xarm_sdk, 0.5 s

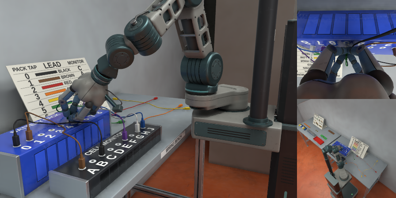R 445 455 131, 67 1 -74, 48 75 45, 6, tips 0 -8 156, 9 0 157, 0 17 155, -17 0 155. Base. Camera -119 1043 360, 45 -87 -23, -89 -46 -1
arm.set_servo_cartesian([445.1, 454.8, 130.8, 148.7, 29.9, 130.5])
arm.set_gripper_position(29)
arm.move_thumb(0.0, -7.6, 155.8)
arm.move_index(8.9, 0.0, 156.9)
arm.move_middle(0.0, 16.9, 155.4)
arm.move_ring(-17.1, 0.0, 155.2)
base.move(0.0, 0.0, 0.0)

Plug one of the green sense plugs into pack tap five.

arm.set_servo_cartesian([444.3, 453.9, 123.9, 155.7, 25.1, 133.8])
arm.set_gripper_position(0)
arm.move_thumb(0.0, 11.7, 142.6)
arm.move_index(-21.5, 0.0, 133.6)
arm.move_middle(0.0, -11.7, 136.7)
arm.move_ring(10.3, 0.0, 137.4)
